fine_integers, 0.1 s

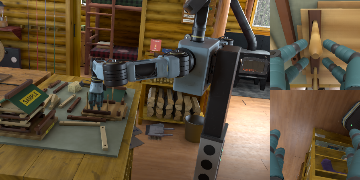R 232 -648 134, 0 0 -100, -59 81 0, 112, tips 19 -66 131, 19 66 131, -19 66 131, -19 -66 131. L 468 222 69, 0 0 -100, 32 -95 0, 25, tips 19 21 130, 19 -20 130, -19 -19 130, -19 21 131. Base. Camera -209 1324 629, 37 -87 -34, -91 -42 8
23206,-64775,13444,9687,-29876,-35,11170,1857,-6587,13115,1857,6572,13120,-1857,6571,13121,-1857,-6571,13121,46771,22221,6890,-30992,-5117,74,2459,1871,2058,12994,1857,-2021,13036,-1857,-1930,13037,-1857,2137,13073,0,0,0

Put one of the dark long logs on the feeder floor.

23157,-64797,13437,9685,-29883,-31,11170,1857,-6583,13117,1857,6567,13123,-1857,6567,13123,-1857,-6567,13123,47747,22130,13275,-30675,-6748,93,3057,1871,2356,13043,1857,-2292,13031,-1857,-2269,13033,-1857,2342,13071,-1,0,0
